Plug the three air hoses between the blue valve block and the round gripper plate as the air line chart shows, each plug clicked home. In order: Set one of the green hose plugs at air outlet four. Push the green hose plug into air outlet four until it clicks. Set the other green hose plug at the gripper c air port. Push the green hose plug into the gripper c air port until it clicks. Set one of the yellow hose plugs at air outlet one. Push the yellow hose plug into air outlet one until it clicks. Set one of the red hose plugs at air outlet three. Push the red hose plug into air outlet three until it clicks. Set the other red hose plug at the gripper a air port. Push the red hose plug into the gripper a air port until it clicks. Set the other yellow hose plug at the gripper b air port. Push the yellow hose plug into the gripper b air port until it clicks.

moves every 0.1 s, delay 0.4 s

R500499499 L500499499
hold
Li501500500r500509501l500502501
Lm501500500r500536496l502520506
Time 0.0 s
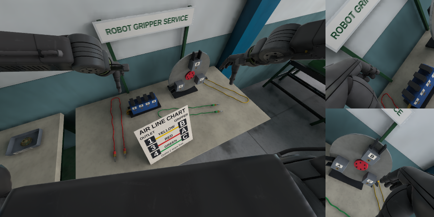C558 R574582343500600500489500599081t513490603i518589604m503590605r489590602l476588586e612503262 L459582332500600500511500401080t513510603i518411604m503410605r489410602l476412586e396521274

L499500498i502500500m502500500r502554473l505545497
R499499498 Lr502544457l506552473
Lr502520462l504533460
hold
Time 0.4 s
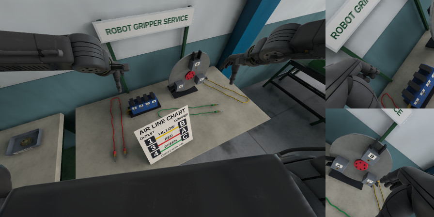C558 R574582343500600500489500599081t513490603i518589604m503590605r489590602l476588586e612503262 L459582332500600500511500401080t513510603i518411604m503410605r489416603l476414587e396521274

Ll500500488
Li500501500r500500496l500499496
R505498490498502500500 L504512502t500494501i500509501m500506500
R513496476494505499500 L510533507t500489501i500514501m500512500
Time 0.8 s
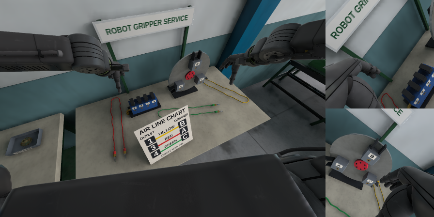C558 R574582343500600500489500599081t513490603i518589604m503590605r489590602l476588586e612503262 L459582332500600500511500401080t513510603i520411604m505410605r491467561l482469558e396521274

R521495463490507500500 L515552511t500489501i500514501m500512500
R525496457487508501500 L518561512t500488500i500512500m500512500e523528534
R527498455485509504500 L519565512t500488500i500511500m500512500e525531534
R528501455484509506500 L520565512t500488500i500510500m500512500e526534532
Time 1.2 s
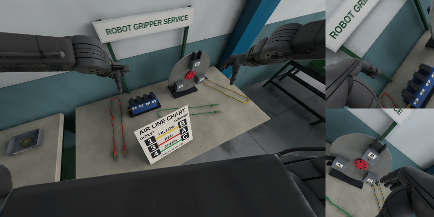C558 R575582341500600499490501600081t513490603i518589604m503590605r489590602l476588586e612503262 L460584333500600500511500401079t513507604i520417605m505414605r491467556l482467551e396522274

R527501461484507507500 L518560511500500500500t500487500i500507500m500512500e525535528
R525500469486505506500 L515551508t500490500i500506500m500505500e522532522
R519499479490503504500 L510535505t500497500i500504500m500505500
L504519502t500497500m500503500
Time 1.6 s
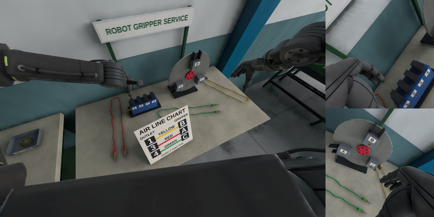C558 R583581327497599485500515599081t513490603i518589604m503590605r489590602l476588586e615503250 L466604337500600499511499401048t513492605i520433606m505430605r491467556l482467550e402530285

Lt500496499i500504499m500504499r500500499l500500499
L499502499t501484496i499509498m500508497r500500498l500500498
R499498498 Lt500497500i500502500m500502500r500500499l501500500
Lt500503501i500497501m500498501
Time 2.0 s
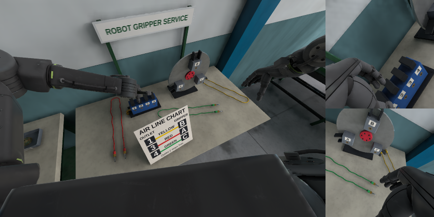C558 R591581318489595472504528596081t513490603i518589604m503590605r489590602l476588586e618507241 L471620340499600499511499401030t513483605i520440606m505439605r491467556l482467550e410540293

Lr500500501l500500501
hold
R499499498 L499499498
R498498497
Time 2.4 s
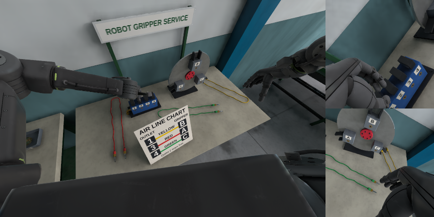C558 R591581317489595471504530595081t513490603i518589604m503590605r489590602l476588586e619507240 L471621340500600499511499401017t513474603i519445605m505444604r492467555l482467549e411542293

hold
hold
hold
L499499499
B500498500
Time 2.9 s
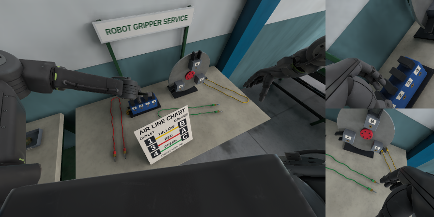C558 R591581317489595471504530595081t513490603i518589604m503590605r489590602l476588586e618507240 L471621340500600499511499401026t513480605i520441606m505441605r492467556l482467550e410542293

B500493500
B500487500
B500480500
B500473501
B500467501
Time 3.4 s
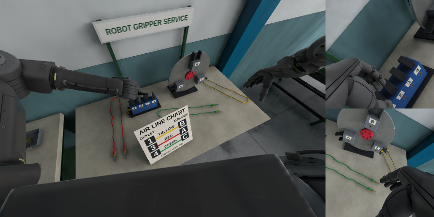C558 R591581316489595471504530595081t513490603i518589604m503590605r489590602l476588586e619507240 L471621340500600499511499401026t513480605i520441606m505441605r492467556l482467550e411541293

B500461501
B500456500
B501451501
B501447501
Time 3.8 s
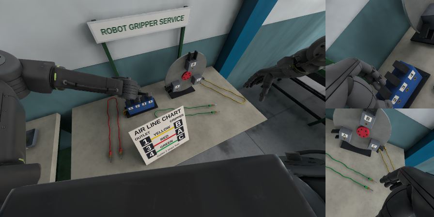C558 R591580316489595471504530595081t513490603i518589604m503590605r489590602l476588586e620507240 L471621340500600499511499401026t513480605i520441606m505441605r492467556l482467550e412541293

B500444501
B500441501
B500438501
B500437501
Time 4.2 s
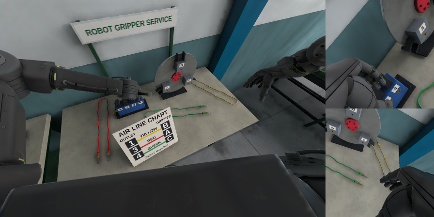C558 R591581317489595471504530595081t513490603i518589604m503590605r489590602l476588586e619507240 L471621340500600499511499401026t513480605i520441606m505441605r492467556l482467550e411541293

B500437501
B501437501
B501437501
B500439501
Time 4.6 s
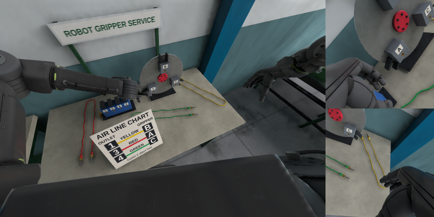C558 R591581316489595471504530595081t513490603i518589604m503590605r489590602l476588586e619507240 L471621340500600499511499401026t513480605i520441606m505441605r492467556l482467550e411541293

B500442501
R499499497500500500500 B500445501
B500448501
B500452500
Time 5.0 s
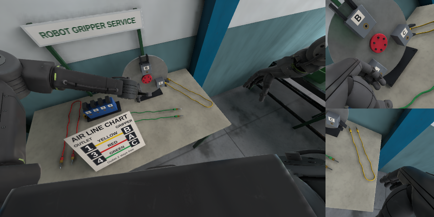C558 R591581317489595471504530595081t513490603i518589604m503590605r489590602l476588586e618507240 L471621340500600499511499401026t513480605i520441606m505441605r492467556l482467550e410541293

R498499499 B501457500
B501463501
B500469501
B500475500
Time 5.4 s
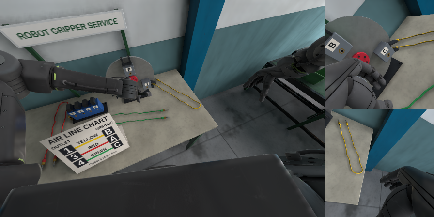C558 R591581316488595471504530595081t513490603i518589604m503590605r489590602l476588586e618507240 L470621340500600499511499401026t513480605i520441606m505441605r492467556l482467550e410541293

B500481500
B500488500
hold
hold
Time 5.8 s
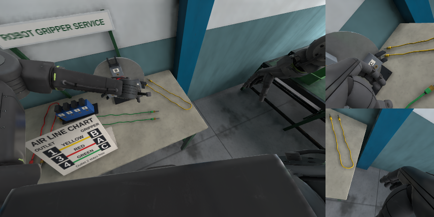C558 R591581316488595470504530595081t513490603i518589604m503590605r489590602l476588586e617506239 L470621340499600499511499401026t513480605i520441606m505441605r492467556l482467550e409541293

hold
L500510501
L504521503
L507536506
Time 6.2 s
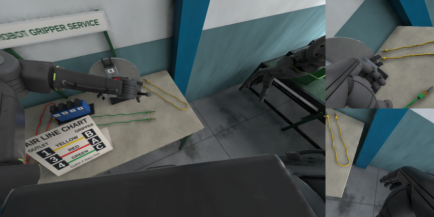C558 R591581316488595471504530595081t513490603i518589604m503590605r489590602l476588586e617506240 L470621340499600499511499401026t513480605i520441606m505441605r492467556l482467550e409541293

Re500500502 L508546508e518531511
L508553509e521534511
L509555509501500500500
L509556509
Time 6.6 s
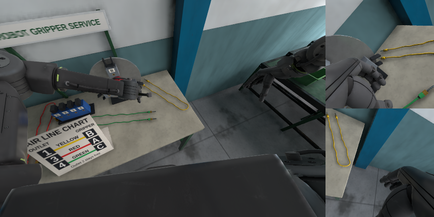C558 R591581316489595471504530595081t513490603i518589604m503590605r489590602l476588586e619507240 L471624341500600499511499401026t513480605i520441606m505441605r492467556l482467550e412543294

L509555509
L508548508e522537502
L505538506e519528501
L502523504e512517500
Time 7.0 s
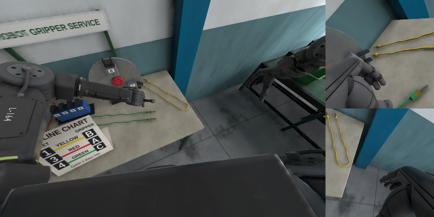C558 R591581316489595471504530595081t513490603i518589604m503590605r489590602l476588586e618507240 L474640344499600498511499401026t513480605i520441606m505441605r492467556l482467550e418554297

L500511501e506509500
Le502504500
hold
L499499499501500500500
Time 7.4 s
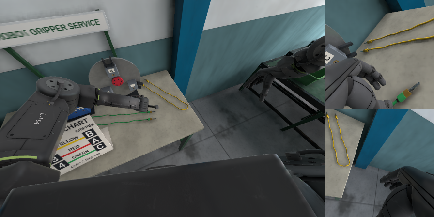C558 R591581316489595471504530595081t513490603i518589604m503590605r489590602l476588586e618507239 L477657347499600499511499401026t513480605i520441606m505441605r492467556l482467550e425567299

hold
hold
hold
L502516500501501499500e503519495
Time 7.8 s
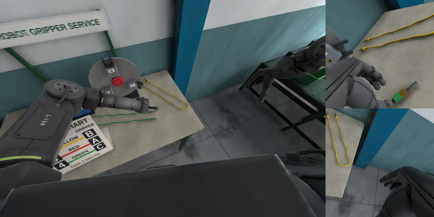C558 R591581316489595471504530595081t513490603i518589604m503590605r489590602l476588586e618507239 L477660348499600499511499401026t513480605i520441606m505441605r492467556l482467550e426569299

L505531501e509532492
L505536500e513534492
L503529500e512525494
L501519499e508515496
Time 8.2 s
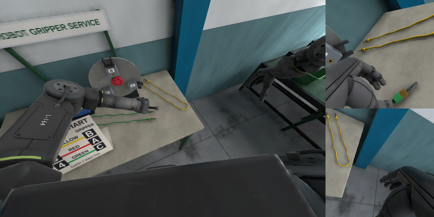C558 R591581316489595471504530595081t513490603i518589604m503590605r489590602l476588586e618507239 L477660348499600500511500401026t513480605i520441606m505441605r492467556l482467550e426569298

L500511499
hold
hold
L499500499
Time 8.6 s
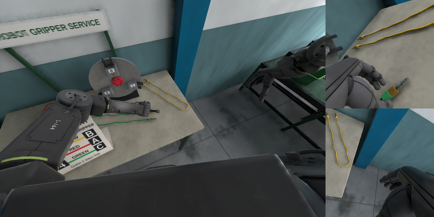C558 R591581316489595471504530595081t513490603i518589604m503590605r489590602l476588586e618507240 L479670348500600500510500401026t513480605i520441606m505441605r492467556l482467550e429578296

L499500499
hold
hold
Lt500494500i500506500m500505500
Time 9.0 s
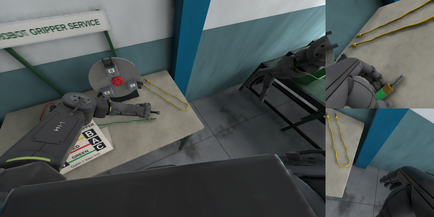C558 R591581316489595471504530595081t513490603i518589604m503590605r489590602l476588586e618507240 L479673348500600501510501401026t513480605i520441606m505441605r492467556l482467550e431580296

hold
Lt500494500i500507500m500505500
Lt500495500i500507500m500505500
Lt500495500i500507500m500505500
Lt500499500i500504499m500505500
Lt500498499m500501500
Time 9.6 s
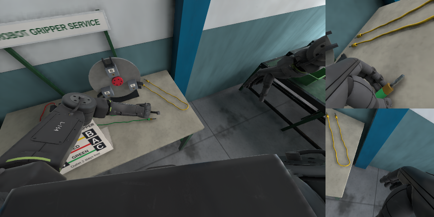C558 R591581316489595471504530595081t513490603i518589604m503590605r489590602l476588586e618507240 L479673348500600501510501401017t513476605i520446606m505445605r492467556l482467550e430580296

Lt501490497i499506498m500503498r500499499l501500499
Lt502481494i498510497m500506497r500500498l501500498
Lt502476491i498512496m499509496r500500497
Li498512495m499509496l501500498
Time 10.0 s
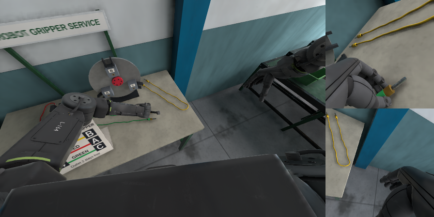C558 R591581316489595471504530595081t513490603i518589604m503590605r489590602l476588586e618507240 L479673348500600501510501401012t513475605i520451606m505449606r492467556l482467550e430580296

Li498513495r500500498l500500498
Lr500500498
Lt503478491r500500498l500500498
hold
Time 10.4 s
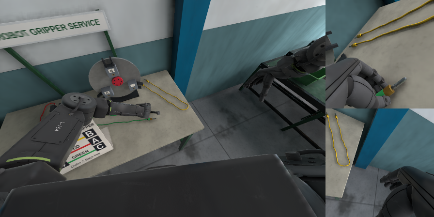C558 R591581316489595471504530595081t513490603i518589604m503590605r489590602l476588586e618507240 L479673348500600501510501401009t512472605i520451606m505449605r492467553l482467548e430580296

Lr500500498l500499498
L499499499
L499497499
L499493499t504478491r500499498l500499498
L499487499
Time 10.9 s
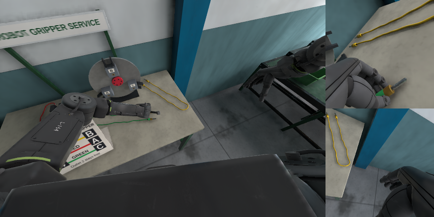C558 R591581316489595471504530595081t513490603i518589604m503590605r489590602l476588586e618507240 L479673348500600501510501401009t512472605i521451606m505449605r492467550l482467545e430580296

L498480499500499500500
L491466502499496500500e487476505
L482453505498492500500r500499499e480466505
L472445509498487499500e475461503
L465444510497484499500e474462500
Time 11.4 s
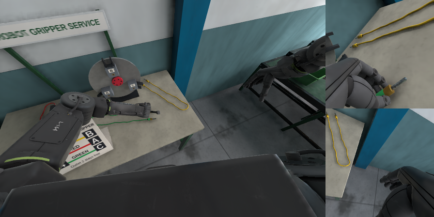C558 R591581316489595471504530595081t513490603i518589604m503590605r489590602l476588586e618507239 L479671348500600501511501401009t513472605i521451606m505449605r492466548l482465543e430579296

L457447510497480499500e473466496
L451452508497476499500r499499500e472471492
L444462506497472499500e472476489
L438471504497469498500e473484487
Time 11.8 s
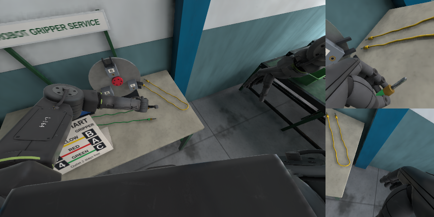C558 R591581316488595471504530595081t513490603i518589604m503590605r489590602l476588586e618507239 L474658350500600499518499402009t513472605i521451606m505449605r492465547l482465543e423570297

L434483501498467498500e475491486
L432494498498465498500e478498486
L432506495499465498500e481504486
L432514492499466498500e482509485
